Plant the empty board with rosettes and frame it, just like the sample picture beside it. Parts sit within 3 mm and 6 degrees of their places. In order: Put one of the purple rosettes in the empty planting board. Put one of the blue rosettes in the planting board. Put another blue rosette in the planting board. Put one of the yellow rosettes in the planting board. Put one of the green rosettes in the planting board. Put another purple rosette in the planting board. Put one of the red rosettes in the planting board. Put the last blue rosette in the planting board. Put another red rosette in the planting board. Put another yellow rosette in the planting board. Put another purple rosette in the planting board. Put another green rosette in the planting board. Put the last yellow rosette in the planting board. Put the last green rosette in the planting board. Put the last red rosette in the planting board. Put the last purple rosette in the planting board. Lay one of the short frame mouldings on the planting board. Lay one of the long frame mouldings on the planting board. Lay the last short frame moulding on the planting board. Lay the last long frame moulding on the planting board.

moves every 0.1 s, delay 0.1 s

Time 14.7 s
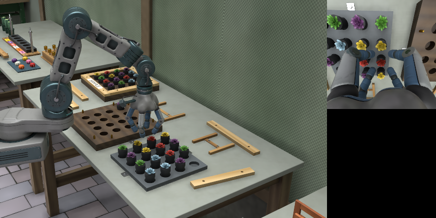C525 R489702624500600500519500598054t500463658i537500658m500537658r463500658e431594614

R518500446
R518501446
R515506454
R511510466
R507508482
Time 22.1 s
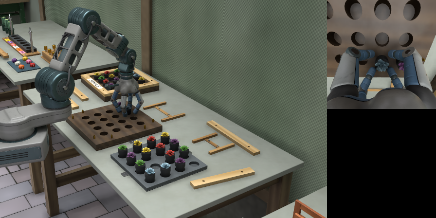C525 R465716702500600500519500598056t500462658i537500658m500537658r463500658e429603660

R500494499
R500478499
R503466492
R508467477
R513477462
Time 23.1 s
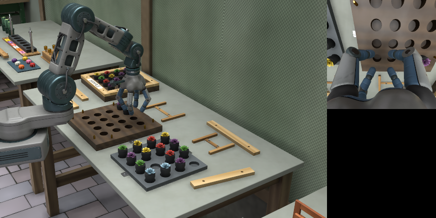C525 R475702675500600500519499598056t500463658i537500658m500537658r463500658e427595640

R517500449
R517500450
R517500450
R517500449
R517500449
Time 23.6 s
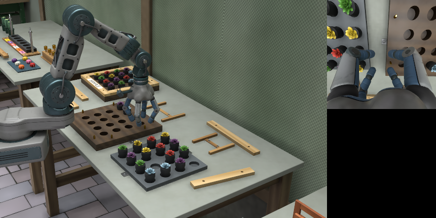C525 R484702648500600500519500598056t500463658i537500658m500537658r463500658e430594626

R517500450
R517500450
R517499450
R517500450
R517500450
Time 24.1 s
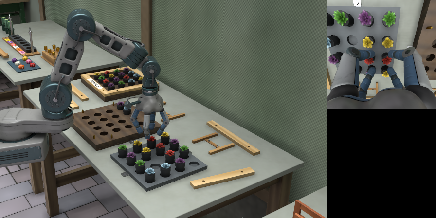C525 R494701621500600500518500598056t500463658i537500658m500537658r463500658e434595613

R517500449
R517500449
R517500450
R517501451
R516503454
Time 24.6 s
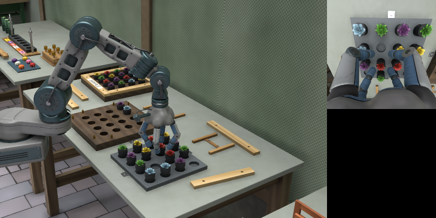C525 R503702595500600500518500598056t500463658i537500658m500537658r463500658e441598600

R512508463
R508510476
R504506489
hold
hold
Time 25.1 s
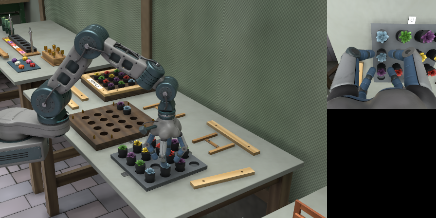C525 R508705581500600500519500598056t500463658i537500658m500537658r463500658e447603591

hold
hold
hold
R500515501t500505500i494500500m500495500r507500500
R500529501
R500529500t500506500i494500500m500495500
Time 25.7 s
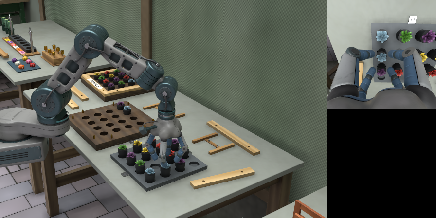C525 R508707581500600500519500598054t500464658i537500658m500537658r463500658e447604591

R500520500t500506500i494500500m500495500r507500500
R499510500t500505500i494500500m500495500r507500500
Rt500506500i494500500m500495500
R500500500t500506500i494500500m500495500r507500500
Rt500501500i499500499m500495500r501500499
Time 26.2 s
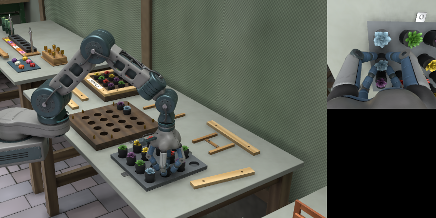C525 R508716581500600500519500598038t500472658i528500658m500529658r473500658e451607590

Rt500502499i497500499m500499500r504500499
Rt500505498i492500497m500495498r508500497
R500499500t500509496i487500495m500491495r513500494
R500495500t500508497m500490496r513500495
R500482501r512500495
R499469503
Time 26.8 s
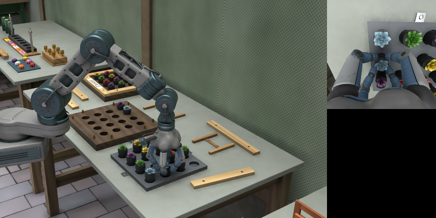C525 R508715581500600500519500598033t500474658i527500658m500527657r475500658e451607591

R495462515
R491464529
R488475542
R485487549
R484496552
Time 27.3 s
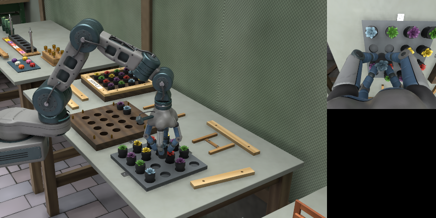C525 R504699592501600500519500598033t500474658i527500658m500527657r475500658e441599597

R484499553
R484500553
R484500553
R484500553
R484500553
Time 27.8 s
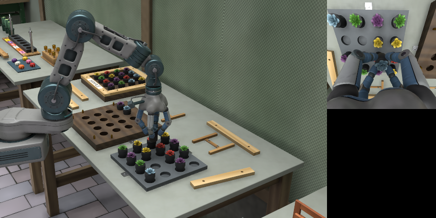C525 R495698620500600500519500598033t500474658i527500658m500527657r475500658e434595611

R484500553
R484500553
R484500553
R484500553
R484500553
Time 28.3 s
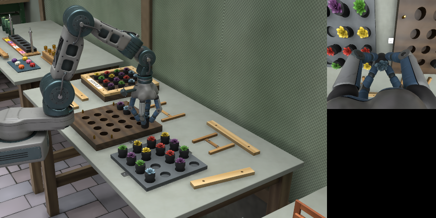C525 R487698648500600500519500598033t500474658i527500658m500527657r475500658e430594624

R484500553
R484499552
R484501552
R485508551
R487515546
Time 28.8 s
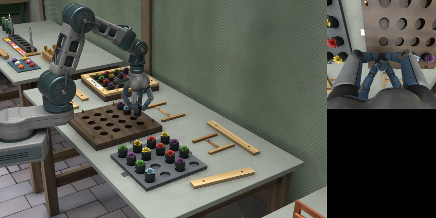C525 R478698676500600500519500598033t500474658i527500658m500527657r475500658e428595639

R491522531
R495523514
R499515504
hold
hold
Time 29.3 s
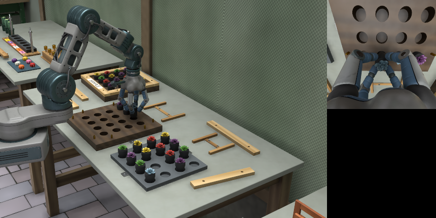C525 R473708690500600500519500598033t500474658i527500658m500527657r475500658e430600650

hold
R500500499
R500505499
R500513499
R501518500
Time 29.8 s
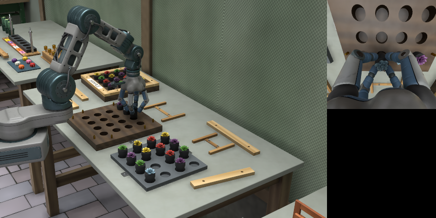C525 R473709690500600500519500598033t500474658i527500658m500527657r475500658e431600650

R501517500
R500512500
hold
hold
hold
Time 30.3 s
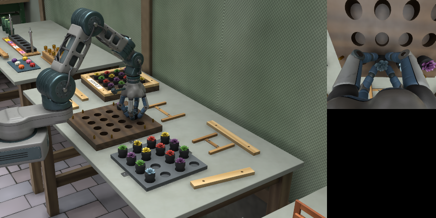C525 R473715689500600500519500598033t500474658i527500658m500526657r475500658e434602653

R500500500
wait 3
Rt500506498i490499496m501492497r510499496
R501501500t500502500i496500499m500497499r504500499
R501501501t500499500i501500500m500501500r499500500
Rt500497500i503500500m500503500r497500500
Rt500495500i505500500m500505500r495500500
Rt500489499i510500499m500511500r487500499
Rm500508500r490500499
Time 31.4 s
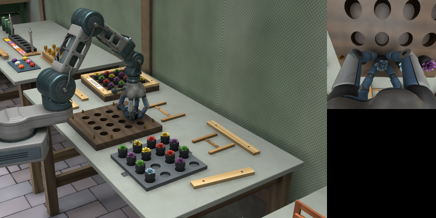C525 R473716690500600500519500598041t500470658i531500658m500530657r471500658e434602653

Rt500495499i505500499
R500499499t500499500r498500500
R500487499
R501471498
R509465487
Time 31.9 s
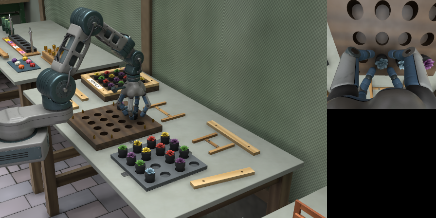C525 R474712690500600500519500598055t500463657i537500657m500537658r462500658e433602652

R519471473
R526483462
R529494458
R530499456
R530500456
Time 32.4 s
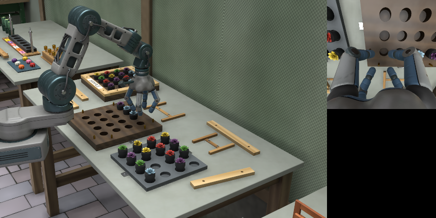C525 R485702673500600500519500598055t500463657i537500657m500537658r462500658e433598641

R530500456
R530500456
R531501456
R530502457
R525505464
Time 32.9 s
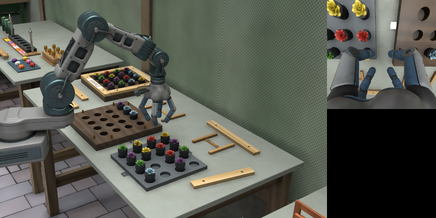C525 R502702650500600500519500598055t500463657i537500657m500537658r462500658e442600629

R518509473
R509509485
R503504495
hold
hold
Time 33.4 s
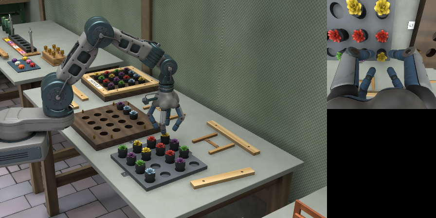C525 R508705640500600500519500598055t500463657i537500657m500537658r462500658e448604624

hold
R500515500t500505500i496500500m500495500r506500500
R500529500
R500530500i496500500m500495500r506500500
R500520500t500505500i496500500m500495500r506500500
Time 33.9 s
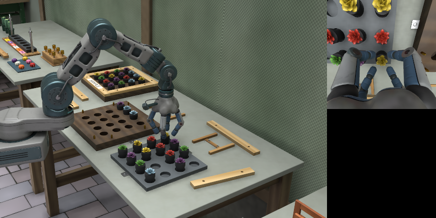C525 R508712640500600500519500598047t500467657i534500657m500533658r467500658e450606624

R499510500t500505500i496500500m500495500r506500500
Ri496500500m500495500r506500500
Rt500505500i496500500m500495500r506500500
Rt500505500i496500500m500495500r506500500
Rt500500501i496500500m500498500r501500499
Rt500501499i499500499m500497498r504500498
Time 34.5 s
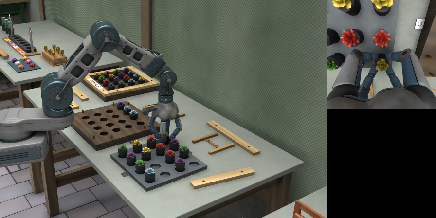C525 R508716640500600500519500598035t500473658i529500657m500527658r474500658e452608625

R501498500t500505498i494500498m500492497r508500497
R501495500t500507497i493500497m500491496r510500496
R500482501t500506498
R497469503i493500497
R490462514
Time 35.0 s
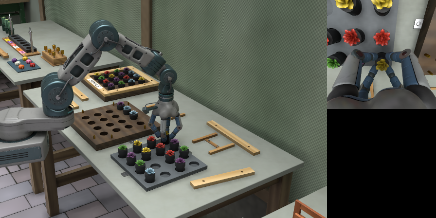C525 R508713641500600500519500598033t500474657i528500657m500526657r476500658e451606625

R481463526i492500497m500491496r510500496
R473475538t500506497
R469488543
R468497546
R468501546
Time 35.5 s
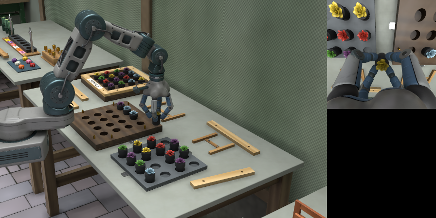C525 R497698655501600500519500598033t500474657i528500657m500526657r476500658e439599630

R468507545
R471514541
R480522528
R490525514
R497516504
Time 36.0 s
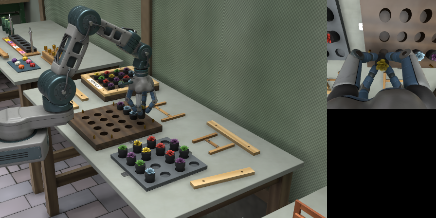C525 R482704676500600500519500598033t500474657i528500657m500526657r476500658e433598642

hold
R500500499
hold
hold
hold
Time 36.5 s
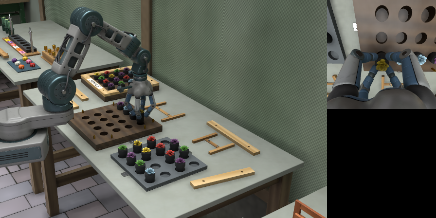C525 R481708677500600500519500598033t500474657i528500657m500526657r476500658e434599643

R501503500
R502508500
R502513499
R500515499
R499514500
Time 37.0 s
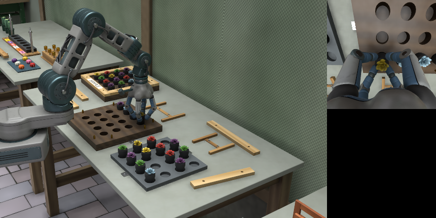C525 R482712677500600500519500598033t500474657i528500657m500526657r476500658e436601644

R500510500
R500505500
hold
Rt500505498m500492497r509500496
Rt500504499i494500498m500493498r507500497
Rt500505499i493500498r508500497
Rt500503500i496500499m500496499r504500499
Rt500500499i499500500m500500499r501500500
Rt500498500i502500500m500502500r498500500
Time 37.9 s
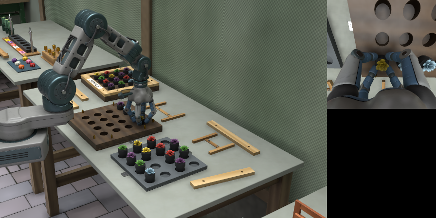C525 R482715677500600500519500598035t500473657i529500657m500527657r475500658e438602645

Rt500496500i504500500m500504500r496500500
Rt500491500i510500500m500510500r487500500
Rt500490500i510500500
R500500500t500494500i505500500r492500500
Rr497500499
R500490499
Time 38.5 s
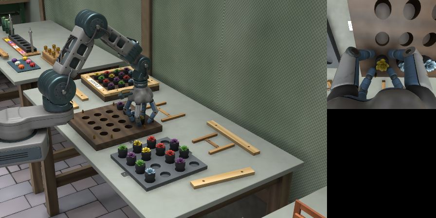C525 R482716677500600500519500598055t500463657i538500657m500536657r463500658e438602646

R501472498
R507464489
R518470474
R527482460
R531492454
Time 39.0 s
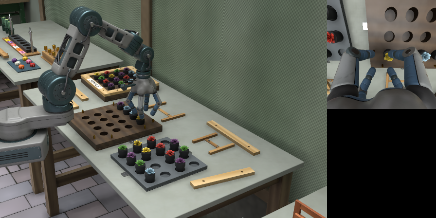C525 R487703670500600500519500598055t500463657i538500657m500537657r463500657e435598639

R531498453
R532500452
R532500452
R532500452
R532500453
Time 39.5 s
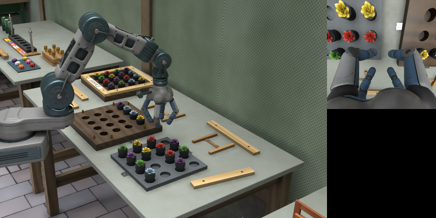C525 R504701645500600500519500598055t500463657i537500657m500537657r463500657e443601627

R532500453
R532501453
R532501453
R528504458
R522509467
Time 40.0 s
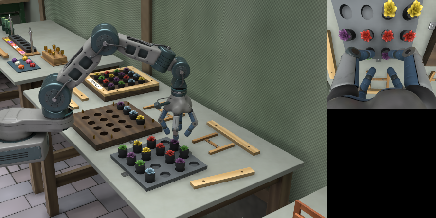C525 R521702620500600500519500598055t500463657i537500657m500537657r463500657e454608615

R514509479
R506505491
R501501498
hold
hold
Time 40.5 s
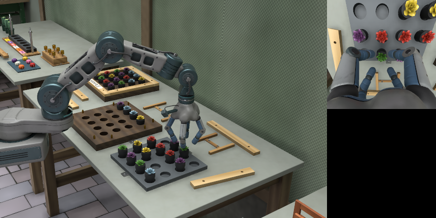C525 R526705613500600500519500598055t500463657i537500657m500537657r463500657e459613610

hold
R500515501t500505500i495500500m500495500r504500500
R500528501
R500529500t500505500i495500500m500495500r504500500
R500520500t500505500i495500500m500495500r504500500
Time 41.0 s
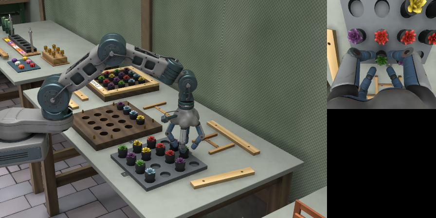C525 R526712613500600500519500598047t500467657i534500657m500533657r466500657e461615610

R500510500t500505500i495500500m500495500r504500500
R500504500t500505500i495500500m500495500r504500500
Rt500505500i495500500m500495500r504500500
Rt500505500i495500500m500495500r504500500
Rt500500499i495500500m500500499r504500500
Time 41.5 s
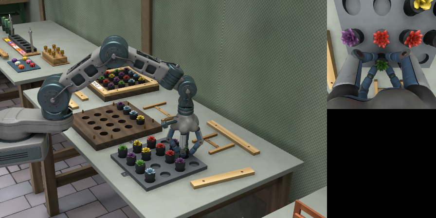C525 R526716613500600500519500598035t500474658i527500658m500528658r472500657e463617610

Rt500499500i501500500m500500499r504500501
R500498500t500502499i498500499m500497499r501500500
R500495500t500506498i493500497m500492498r504500498
R500483500t500507498i491500497m500491498r506500497
R498470502
R490463512m500492497
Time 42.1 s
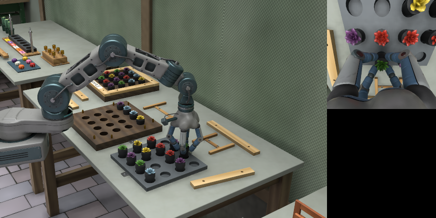C525 R526711613500600500519500598033t500475657i526500658m500527658r473500657e461616610

R480464523
R472474533i492500497m500491496r507500497
R467486539t500506498i491500496m500490496
R465495541t500507498i490500496m500489496r508500497
R464499542
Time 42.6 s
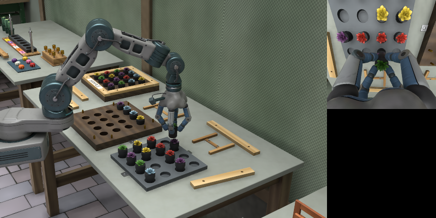C525 R513698628501600500519500598033t500475657i526500658m500527658r474500657e449604616

R464500542t500505498i493500497m500492497r505500498
R465500542
R464500542t500506498i492500497m499491497r506500498
R464500542t500505498
R464500542t500506498
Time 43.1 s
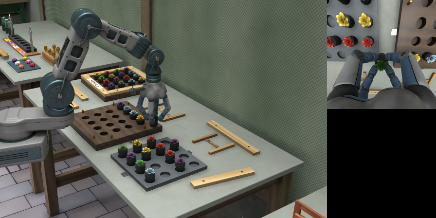C525 R494698650501600500519500598033t500475658i526500658m500527658r473500657e437597626

R465500541t500507497i491500496m499489495r507500497
R465500541i490500496m499489495r508500497
R464500542m499489495
R464500542m499489495
R464500542m499489496
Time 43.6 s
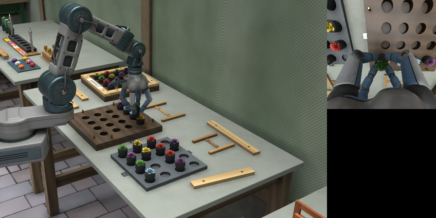C525 R475698672501600500519500598033t500475657i526500657m500527657r474500657e426594635

R465499541
R465499541
R464500542
R464502542
R466508540m499488495
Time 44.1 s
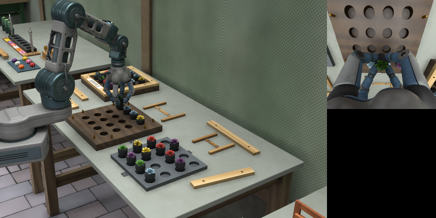C525 R455698694500600500519500598033t500475657i526500657m500527657r474500657e417593646

R470516535m499488495
R480522524t500506498i492500497m499490496r506500498
R490523512i491500497m499489496
R497515503t500507497m499488495r507500497
Rm499488495
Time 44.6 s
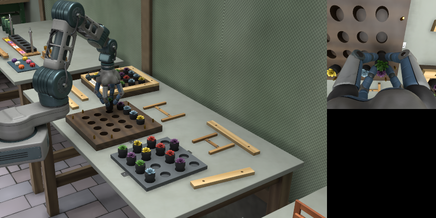C525 R444708706500600500519500598033t500475658i526500658m500527657r474500657e415596659

Rt500506498i492500497m499490496r506500498
Rt500505498i493500497m499491496r504500498
Rm499491496
R500502499m499491496
R500505498m499491497
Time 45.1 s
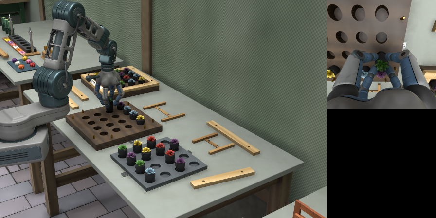C525 R444708706500600500519500598033t500475657i526500658m500527657r473500657e415596659

R500510499m499491497
R500515500m499491497
R500515500m499491497
R500512500i494501498m499491497
R500507499m499491496
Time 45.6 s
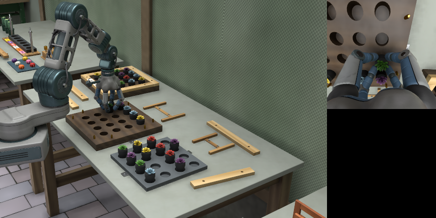C525 R444714706500600500519500598033t500475657i526500658m500527657r473500657e417598662

Rm499491496
Ri493501497m499491496r505500498
Rt500506498i492501497m498490496r506500498
Rt500507498i491501497m498489496r507500498
R500500500m498488496
Rm498488496
Rt500507497i491501496m498488495
Ri491501496m498488495
R500500500i491501496m498488495
Ri491501496m498488495
Rm498488495
Rm498488495
Ri492501497m498489496
Rt500503499i496500499m499494498r503500499
R501502500t500499500i501500500m500501500r499500500
Rt500498500i502500500m500502500r497500500
Rt500496500i504500500m500504500r495500500
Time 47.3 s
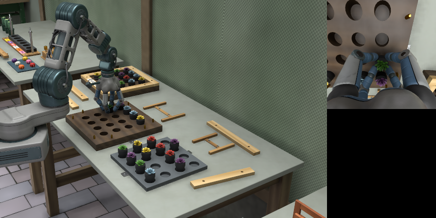C525 R444715706500600500519500598034t500474657i527500658m500527658r473500657e417599663

Rt500489500i510500500m500510500r489500500
Rt500489500i510500500r492500500
Rt500493500i507500500m500506500
hold
hold
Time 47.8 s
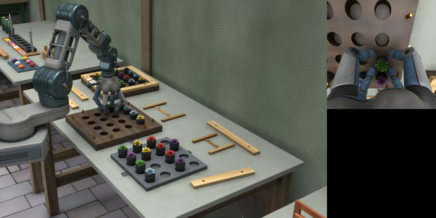C525 R444716706500600500519500598055t500463658i537500658m500537658r464500657e418599663

hold
R500489499
R501472498
R508465490
R520470477
R531482466
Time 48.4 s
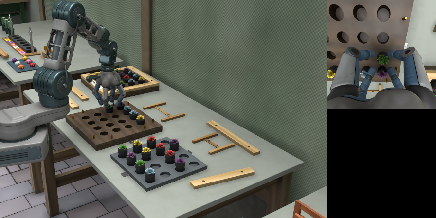C525 R445706705500600500519499598055t500463658i537500658m500537658r463500657e415596657

R535492461
R536498460
R536500460
R536500459
R536500459
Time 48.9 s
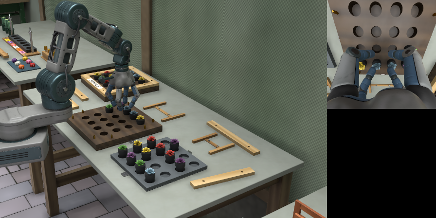C525 R463701685500600500519500598055t500463658i537500658m500537658r463500657e422594644

R536500460
R537500460
R536500459
R536500459
R536500460
